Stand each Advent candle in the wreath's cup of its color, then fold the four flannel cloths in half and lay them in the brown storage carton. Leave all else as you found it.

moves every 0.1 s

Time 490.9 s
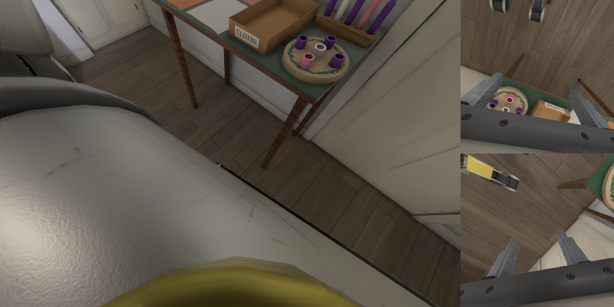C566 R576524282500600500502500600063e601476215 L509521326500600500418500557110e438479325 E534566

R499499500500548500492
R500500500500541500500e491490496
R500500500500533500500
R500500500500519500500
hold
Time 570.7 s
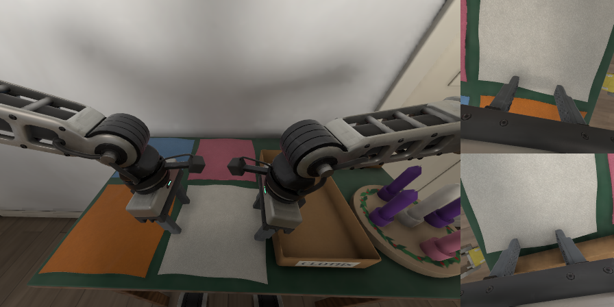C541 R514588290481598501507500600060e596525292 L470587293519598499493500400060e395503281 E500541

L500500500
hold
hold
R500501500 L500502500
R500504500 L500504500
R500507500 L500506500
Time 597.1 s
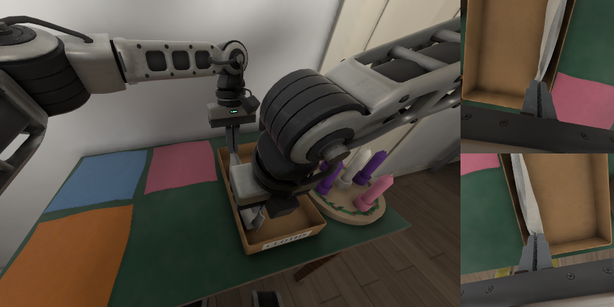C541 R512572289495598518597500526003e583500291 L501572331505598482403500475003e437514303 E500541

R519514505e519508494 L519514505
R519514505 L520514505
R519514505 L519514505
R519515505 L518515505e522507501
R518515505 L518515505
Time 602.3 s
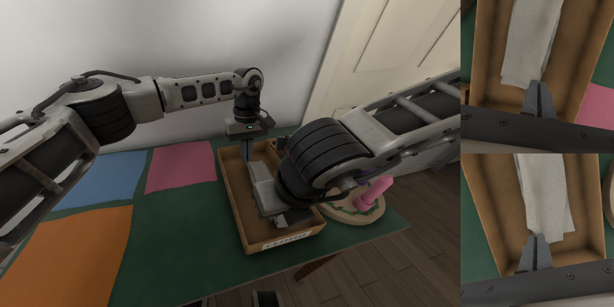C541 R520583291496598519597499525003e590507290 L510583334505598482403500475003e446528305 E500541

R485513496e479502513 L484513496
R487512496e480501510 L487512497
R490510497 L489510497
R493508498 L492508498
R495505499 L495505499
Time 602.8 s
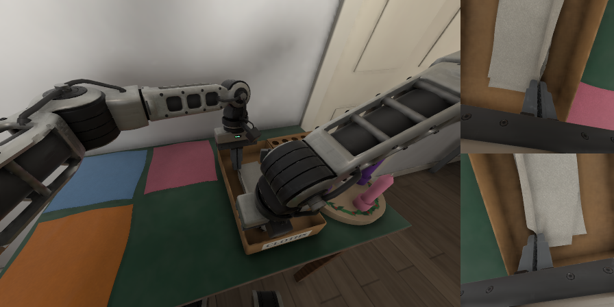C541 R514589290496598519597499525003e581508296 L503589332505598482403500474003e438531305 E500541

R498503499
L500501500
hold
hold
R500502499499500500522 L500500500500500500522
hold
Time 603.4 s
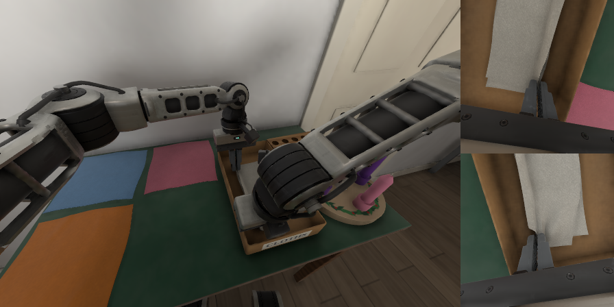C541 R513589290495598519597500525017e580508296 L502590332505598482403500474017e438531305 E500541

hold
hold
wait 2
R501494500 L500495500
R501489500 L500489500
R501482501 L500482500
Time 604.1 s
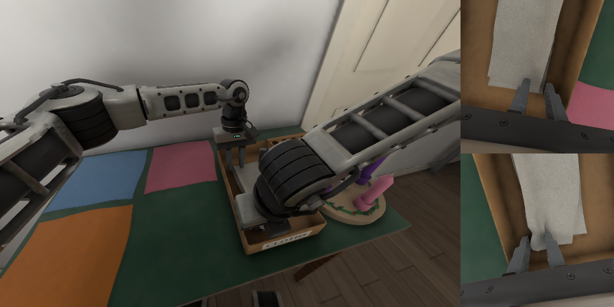C541 R513587290495598519597500525025e581507295 L502587332505598482403500475025e438530305 E500541

R501478501 L500478500
R500473502 L499474501
R498471502500500500503 L498471502499501500503
R497470503 L497470503
R496471503 L496471503500500500500
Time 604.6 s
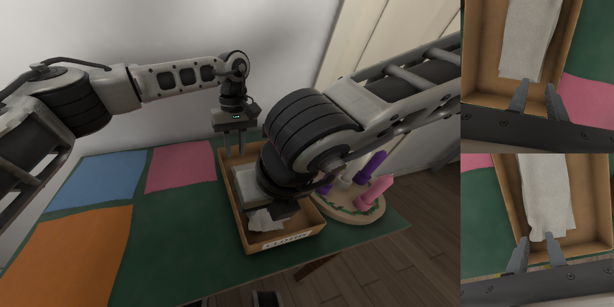C541 R513573291495598519597500525028e584501291 L502573333505598481403500475028e438524305 E500541

R496474503 L496474502
R496479502e499488494 L496478502
R497485502 L498484502
R498490501500500500503 L498490501500500500503
R499495501 L499495501
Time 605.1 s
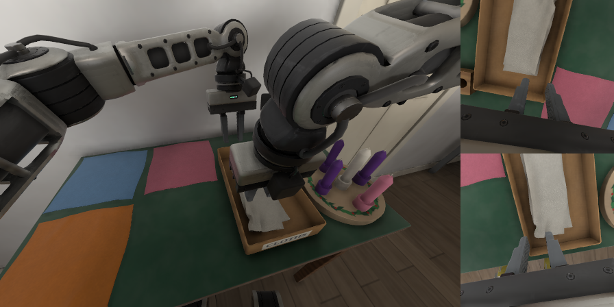C541 R511563292495598519597500525031e584496288 L500563334505598482403500475031e438519304 E500541

hold
hold
hold
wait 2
R499501503500497500500 L495501501500497500500
R498501506500494500500 L489502502500494500500
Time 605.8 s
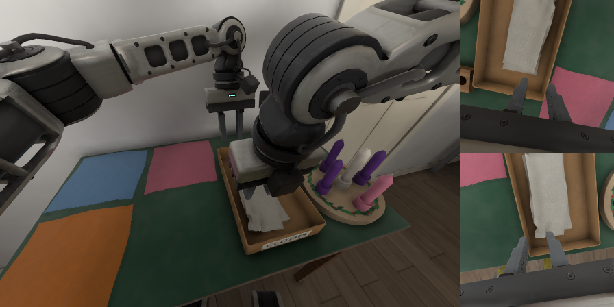C541 R511563293495598519596500528031e584496288 L498563334506598482404500472031e437518304 E500541

R497502510500491500500 L483502503500490500500
R496503512500488500500 L478502504500487500500
R494503515500485500500 L474503505499485501500
R493503517500483500500 L471504506499484501500
R493503518500483500500 L471504505500483500500
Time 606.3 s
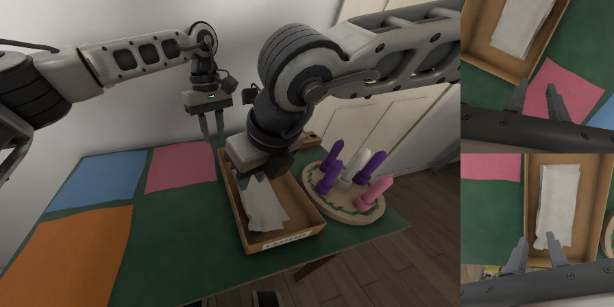C541 R508564300490598516585500552031e585501291 L485564337509598483414499448031e425520302 E500541

R492503519500483500503 L471503504500483500503
R491503520500483500500 L472503503500483500500
R491504521500483501500 L473503503500483500500
R490504521500482501500 L473503502500482500500
R490503521501482500500 L474504502500482500500e476499488
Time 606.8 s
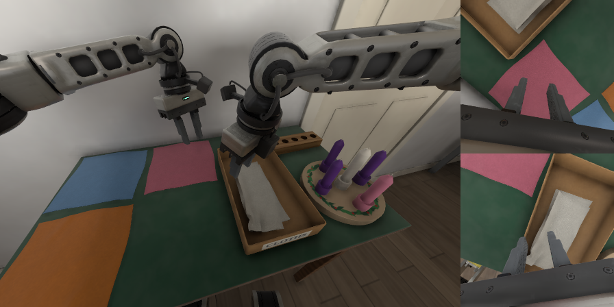C541 R503566311485598512564501577034e583507295 L471566338514598488436500423034e411521298 E500541

R489503521501483500500 L474504501500483500500
R489503522500483500503 L475503501500483500500
R488504523500483500500 L476503501500483500503
R487504523500483500500 L477504500500483500500
R486504523500483500500 L477504499500483500500
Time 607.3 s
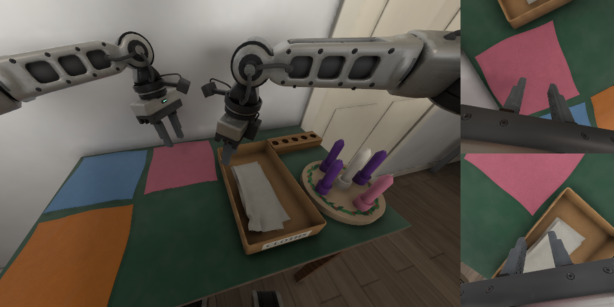C541 R497568323482598506537501593037e576513299 L457568339518598493464500407037e399521291 E500541

R485503524501482500500 L478503500500483500500
R484503524501482501500 L479503500499483500500
R484503524500483501500 L480503499499483500500
R483504524500483500500 L480504499500483500500
R482504524501483500503 L481504499500483500503
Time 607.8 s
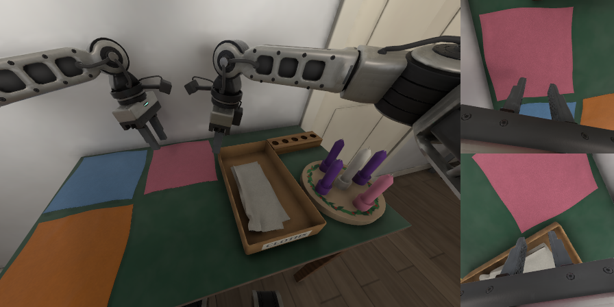C541 R488570336481598500505501600038e564518303 L446570338519598499495500400040e391523284 E500541

R481503524501483500500 L482503499500483500500
R481505524501483500500 L484505499500483501500
R483516521501485500500 L485516500500485500500
R486528517500488500500 L488528500500488500500e492507492
R492534510500493500500 L493534500500493500500
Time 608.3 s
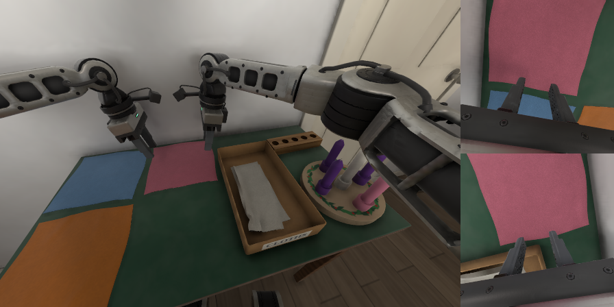C541 R479579347482598495478501598040e547525305 L439579338519598504522500402040e385525278 E500541

R497533504 L498533499
R500527501 L500526500
R500519500501500500500 L500518500
R501509500 L500509500
hold
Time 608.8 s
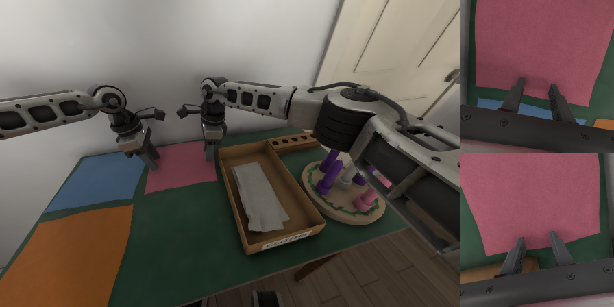C541 R479589348482598496477500597040e545531305 L438589338519598504523500403040e385530278 E500541

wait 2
R499501500 L500501500
R499503500 L500503500
R500506500 L500506500
R500507500 L500507500
R500505500 L501506500
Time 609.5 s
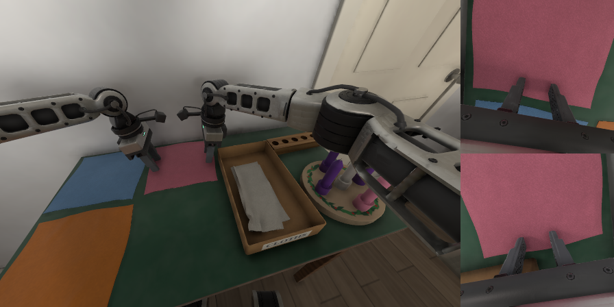C541 R479591348482598496477500597040e545532305 L438591338519598504523500403040e385530278 E500541

R500504500 L500503501501499501500
R500502500 L500501501
L500501500500500500500
hold
hold
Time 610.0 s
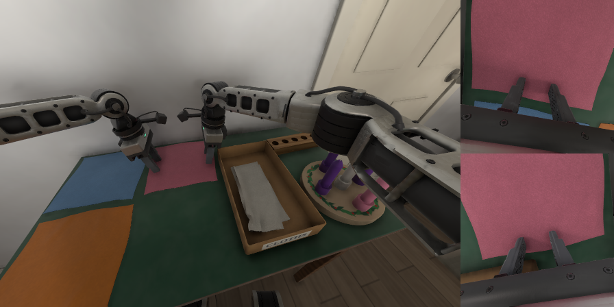C541 R479592348482598496477500597040e545533305 L438592338518598505523500403040e385531278 E500541

R500501500500500500494 L500501500500500500494
hold
L500501500500500500497
R500501500500500500497
hold
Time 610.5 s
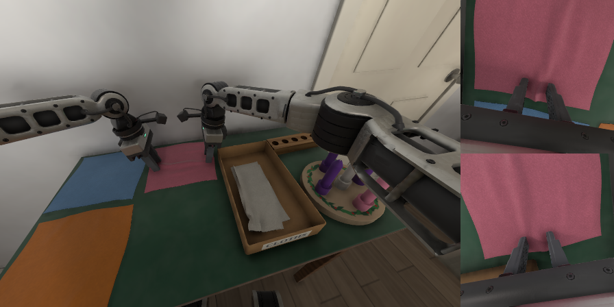C541 R479592348482598496477500597031e545533305 L438592338518598505523500403031e385531278 E500541

hold
R500501500500500500496 L500501500500500500496
hold
L500501500500500500497
hold
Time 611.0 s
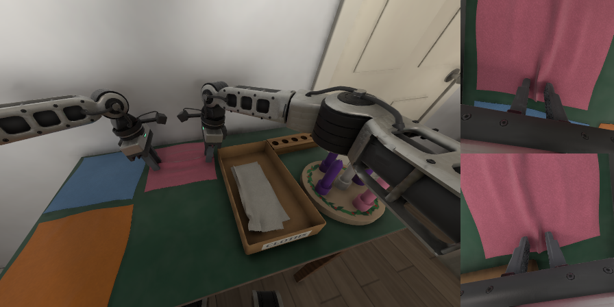C541 R479592348482598496477500597027e545533305 L438592338518598505523500403024e385531278 E500541

hold
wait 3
L500501500500500500503
hold
L500501500500500500497
hold
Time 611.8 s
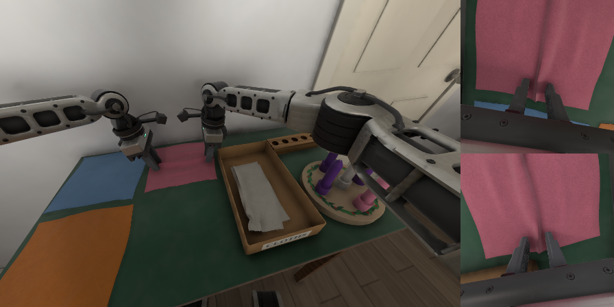C541 R479592348482598496477500597027e545533305 L438592338518598505523500403024e385531278 E500541

hold
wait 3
L500501500500500500503
hold
L500501500500500500497
hold
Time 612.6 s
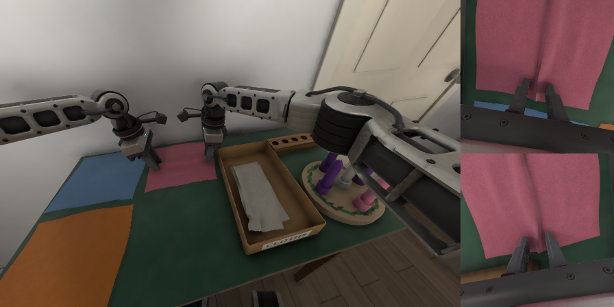C541 R479592348482598496477500597027e545533305 L439592338518598505523500403024e385531278 E500541

hold
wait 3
L500501500500500500503
hold
L500501500500500500497
hold
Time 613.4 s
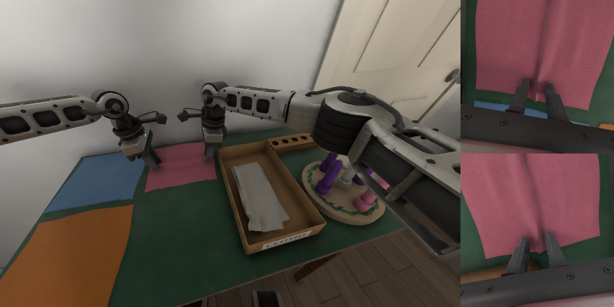C541 R479592348482598496477500597027e545533305 L439592338518598505523501403026e385531278 E500541

hold
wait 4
L500501500500500500503
hold
hold
L500501500500500500497
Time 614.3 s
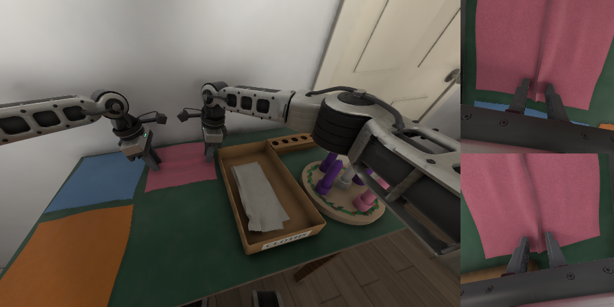C541 R479592348482598496477500597027e545533305 L439592338518598505523501403027e385531278 E500541

hold
hold
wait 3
L500501501500500500503
hold
hold
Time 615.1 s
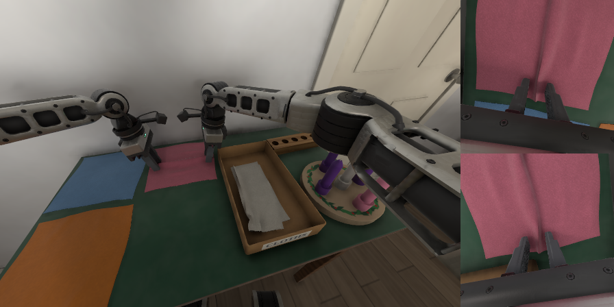C541 R479592348482598496477500597027e545533305 L438592338518598505523501403027e385531278 E500541

L500501500500500500497
hold
hold
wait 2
R500501500500500500494 L500501500500500500496
hold
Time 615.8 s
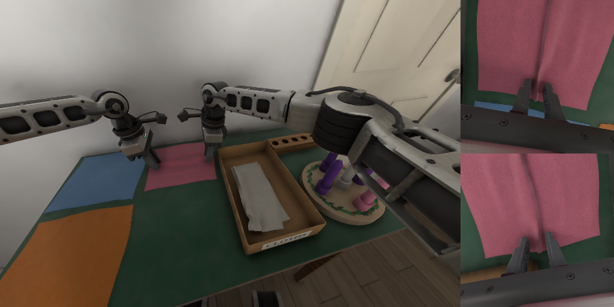C541 R479592348482598496477500597027e545533305 L438592338518598505523501403020e385531278 E500541

L500501500500500500497
R500501501500500500497 L500501500500500500490
hold
L500501500500500500509
hold
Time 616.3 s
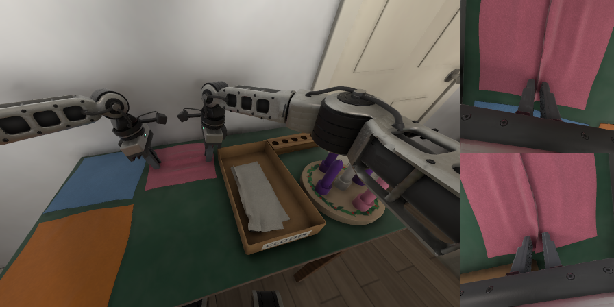C541 R479592348482598496477500597018e545533305 L439592338518598505523501403020e385531278 E500541

hold
R500501500500500500496 L500501500499500500494
hold
R500501500500500500497 L500501501500500500500
hold
